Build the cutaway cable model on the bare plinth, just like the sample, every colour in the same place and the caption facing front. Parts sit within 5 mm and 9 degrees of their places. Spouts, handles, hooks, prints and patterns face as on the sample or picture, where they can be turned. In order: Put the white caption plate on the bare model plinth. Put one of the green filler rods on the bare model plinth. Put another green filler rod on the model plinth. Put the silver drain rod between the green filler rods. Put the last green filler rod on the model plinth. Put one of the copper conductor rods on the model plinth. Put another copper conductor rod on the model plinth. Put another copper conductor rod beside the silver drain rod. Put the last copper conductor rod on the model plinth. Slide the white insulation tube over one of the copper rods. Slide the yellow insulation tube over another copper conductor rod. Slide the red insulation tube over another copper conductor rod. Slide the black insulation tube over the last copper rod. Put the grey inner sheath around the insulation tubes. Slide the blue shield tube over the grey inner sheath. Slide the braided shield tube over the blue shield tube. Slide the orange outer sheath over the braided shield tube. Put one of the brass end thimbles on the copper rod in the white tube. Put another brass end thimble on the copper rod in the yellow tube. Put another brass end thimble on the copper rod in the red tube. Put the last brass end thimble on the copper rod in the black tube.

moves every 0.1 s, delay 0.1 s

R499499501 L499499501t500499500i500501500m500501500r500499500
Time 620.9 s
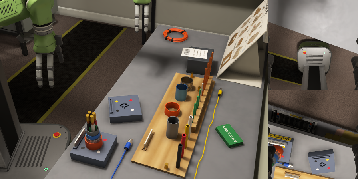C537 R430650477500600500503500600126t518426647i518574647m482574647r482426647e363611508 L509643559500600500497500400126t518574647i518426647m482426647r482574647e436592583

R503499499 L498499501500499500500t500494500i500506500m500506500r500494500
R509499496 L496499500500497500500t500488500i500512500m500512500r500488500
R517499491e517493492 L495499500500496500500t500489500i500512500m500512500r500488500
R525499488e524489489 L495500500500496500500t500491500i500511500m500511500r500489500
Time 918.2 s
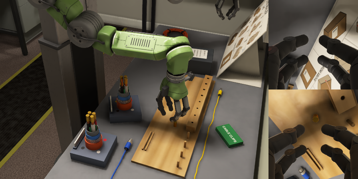C537 R534684461499600500563501422024t519480647i518520646m482520646r482480646e461614485 L611659612500600500600500502015t518516647i518485647m482485647r482515647e542619587

R500509500500504500500
R499505500
hold
hold
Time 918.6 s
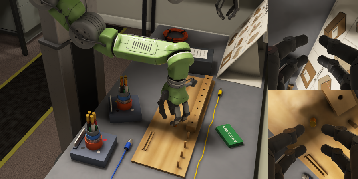C537 R535688460499600500557501418024t519480647i518520646m482520646r482480646e463615484 L611659612500600500600500502015t518516647i518485647m482485647r482515647e542619587

hold
R499504500
R499509500500500499500
R499513500
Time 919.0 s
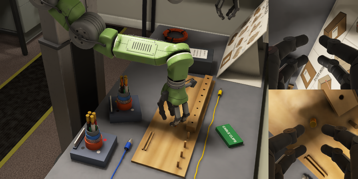C537 R535689460499600500557501418024t519480647i518520646m482520646r482480646e463615484 L611659612500600500600500502015t518516647i518485647m482485647r482515647e542619587

R498514500
R498512499
R499508499
R499504500
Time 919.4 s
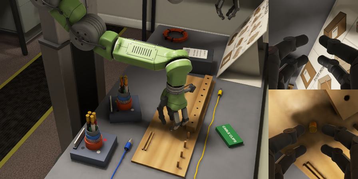C537 R535695460500600500557500418024t519480647i518520646m482520646r482480646e463617484 L611659612500600500600500502015t518516647i518485647m482485647r482515647e542619587

hold
hold
hold
Rt500506499i500496500m500495500r500505500
hold
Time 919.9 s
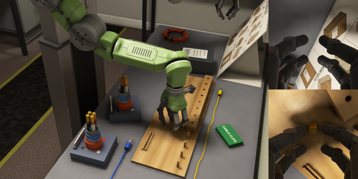C537 R535695460500600500557500418024t519480647i518520646m482520646r482480646e463617484 L611659612500600500600500502015t518516647i518485647m482485647r482515647e542619587

Rt500506499i500496500
Rt500505500i500496500m500495500r500505500
Rt500504500i500496500m500495500r500505500
Rt500504500i500496500m500495500
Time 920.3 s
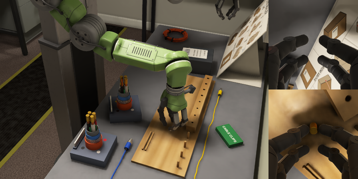C537 R535695460500600500557500418011t519488646i518515646m482514647r482486646e463617484 L611659612500600500600500502015t518516647i518485647m482485647r482515647e542619587

Rt500502500i500495500m500495500r500505500
Rt500499500i500501500m500495500r500505500
Ri500501500m500495500r500505500
Rm500495500r500505500
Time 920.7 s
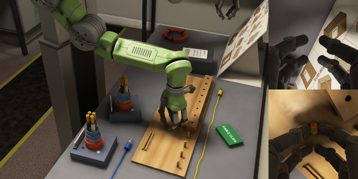C537 R535695460500600500557500418010t519488647i518514647m482508647r482492647e463617484 L611659612500600500600500502015t518516647i518485647m482485647r482515647e542619587

Rt500504499i500493498m500497498r500503498
Rt500505499i500492498m500496498r500504498
R499497500
R499494500
